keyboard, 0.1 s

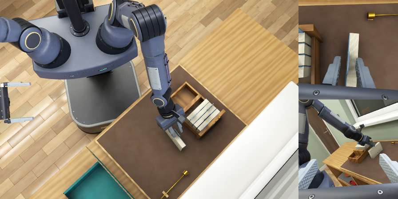R -424 1015 351, 99 7 9, 6 40 -92, 110. L 113 1262 301, 31 85 -43, -81 0 -59, 26. Base. Camera 1369, 0 94 33, 100 0 0

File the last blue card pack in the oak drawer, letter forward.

L> x26
